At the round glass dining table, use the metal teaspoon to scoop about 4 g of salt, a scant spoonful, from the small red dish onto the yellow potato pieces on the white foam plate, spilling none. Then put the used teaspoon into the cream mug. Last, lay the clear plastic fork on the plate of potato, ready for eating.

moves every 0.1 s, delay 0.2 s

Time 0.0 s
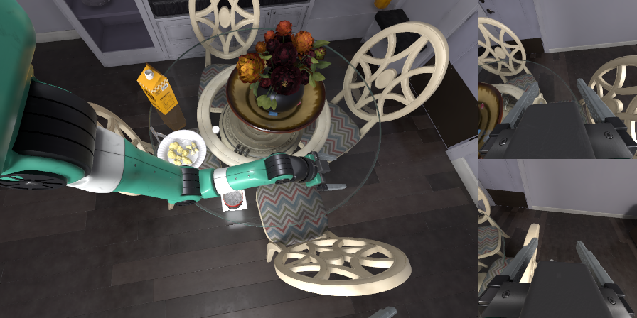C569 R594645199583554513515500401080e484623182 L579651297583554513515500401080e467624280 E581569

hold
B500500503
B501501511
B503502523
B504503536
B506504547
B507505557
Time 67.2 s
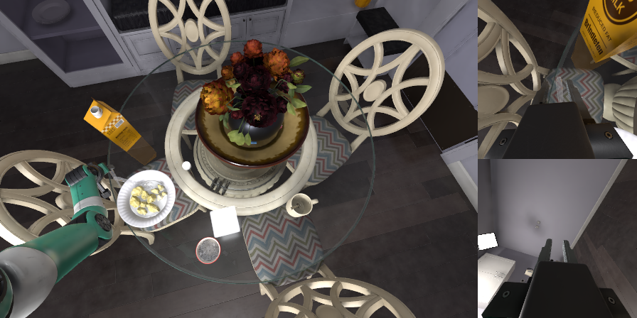C569 R432679101408500461490596525022e492620130 L359708318470588538579500562036e410625252 E542569

hold
hold
hold
hold
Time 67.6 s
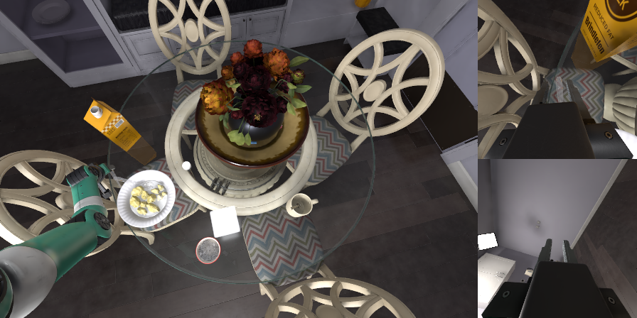C569 R432679101408500461490596525022e492620130 L359709318470588538579500562036e410624253 E542569

hold
hold
hold
hold
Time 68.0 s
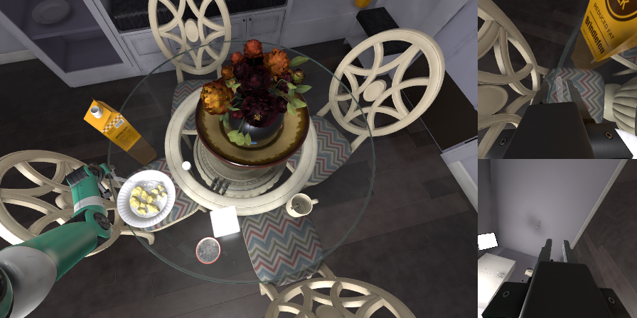C569 R432679101408500461490596525022e492620130 L359709318470588538579500562036e410624253 E542569

hold
hold
hold
hold
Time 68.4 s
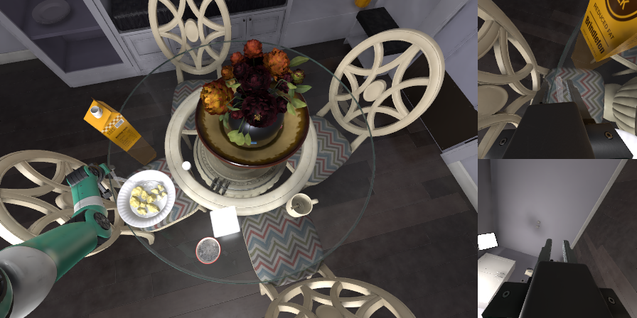C569 R432679101408500461490596525022e492620130 L359709318470588538579500562036e410624253 E542569

hold
hold
hold
hold
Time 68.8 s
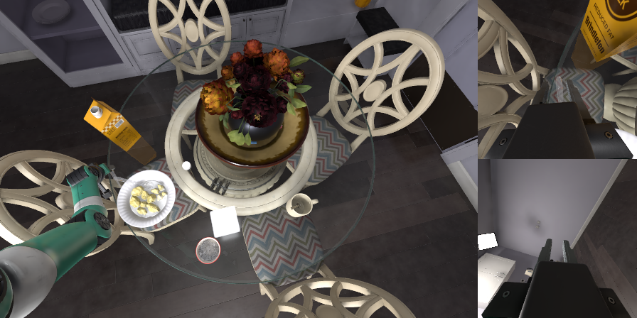C569 R432679101408500461490596525022e492620130 L359709318470588538579500562036e410624253 E542569

hold
hold
hold
hold
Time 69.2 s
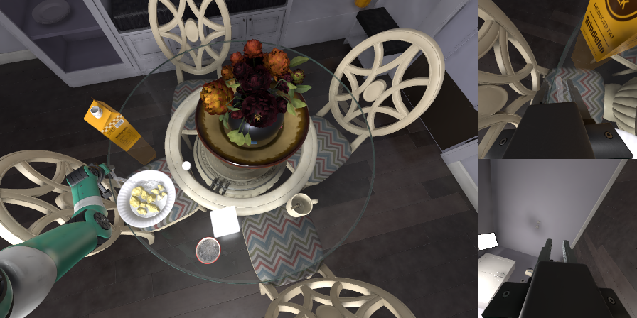C569 R432679101408500461490596525022e492620130 L359709318470588538579500562036e410624253 E542569

hold
hold
hold
hold
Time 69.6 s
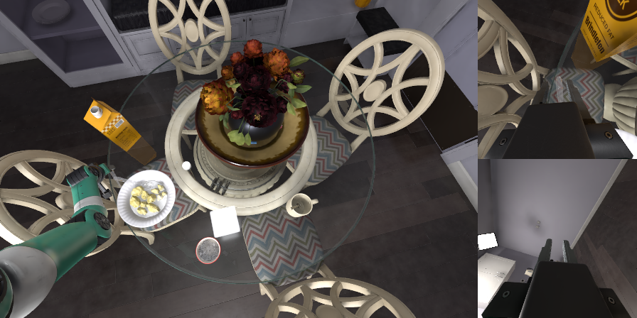C569 R432679101408500461490596525022e492620130 L359709318470588538579500562036e410624253 E542569

hold
hold
hold
hold
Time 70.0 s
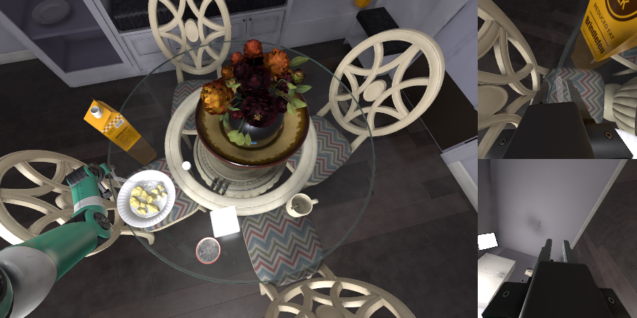C569 R432679101408500461490596525022e492620130 L359709318470588538579500562036e410624253 E542569

hold
hold
hold
hold
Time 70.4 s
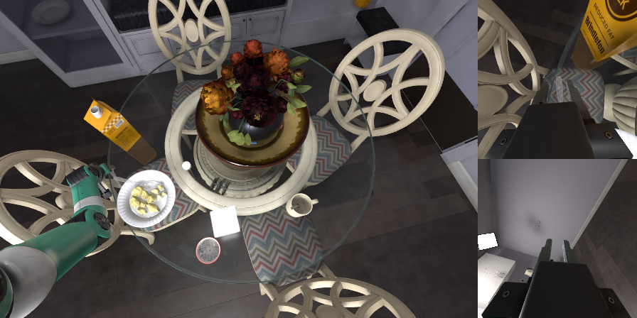C569 R432679101408500461490596525022e492620130 L359709318470588538579500562036e410624253 E542569

hold
hold
hold
hold
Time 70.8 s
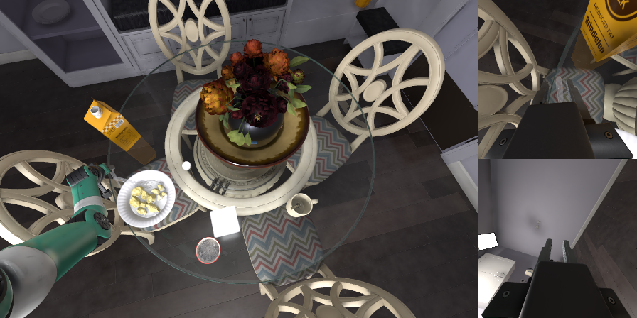C569 R432679101408500461490596525022e492620130 L359709318470588538579500562036e410624253 E542569

hold
hold
hold
hold
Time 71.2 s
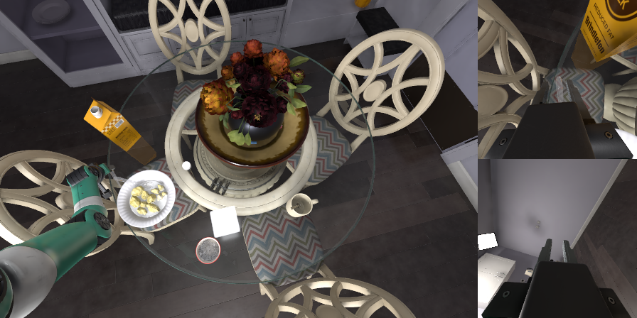C569 R432679101408500461490596525022e492620130 L359709318470588538579500562036e410624253 E542569

hold
hold
hold
hold
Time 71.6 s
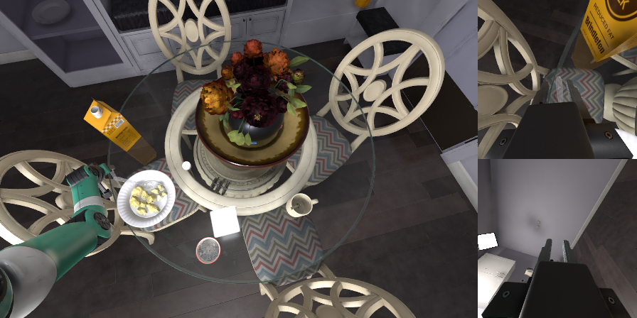C569 R432679101408500461490596525022e492620130 L359709318470588538579500562036e410624253 E542569

L500500500500500500496
L500502501
L500503502
L500505503500499500496
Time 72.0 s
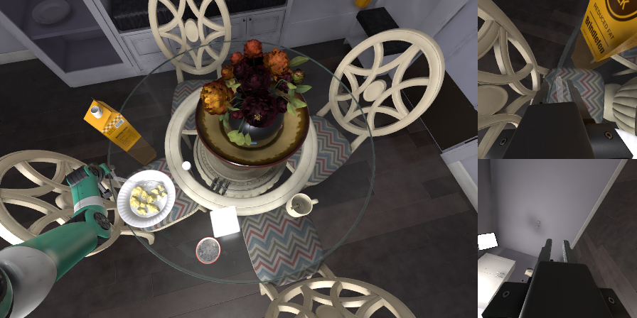C569 R432679101408500461490596525022e492620130 L359709318470588538579500562036e410624253 E542569

L500505504
L500506504
L500506503
L500506501
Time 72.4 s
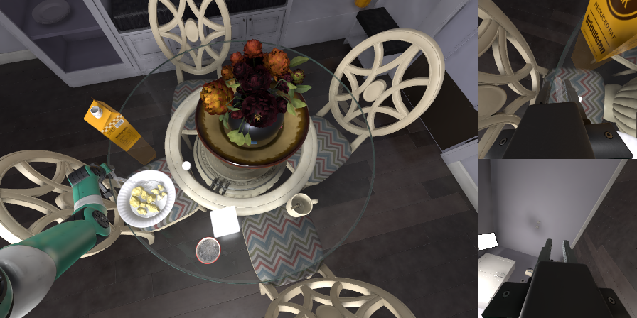C569 R432679101408500461490596525022e492620130 L359710318470588538578500562028e409624254 E542569

L500506501
hold
L500504500
L500503500
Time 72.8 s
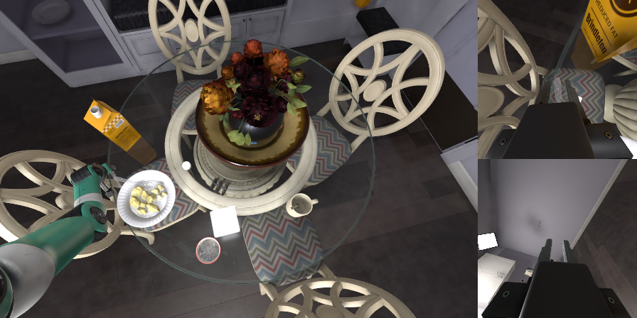C569 R432679101408500461490596525022e492620130 L359712319470588538578500563028e408623256 E542569

L500504499
L500503500
L500503500
L500503500
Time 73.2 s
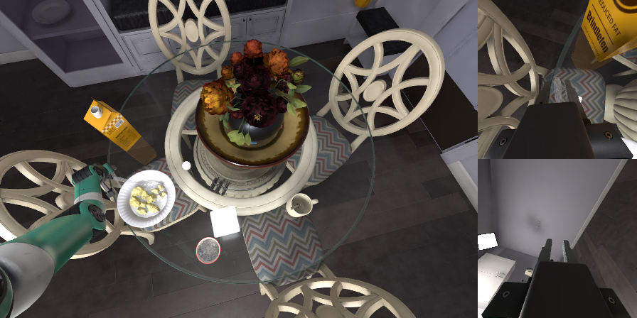C569 R432679101408500461490596525022e492620130 L359713319470588538578500563028e407622257 E542569

hold
L500500500
hold
hold
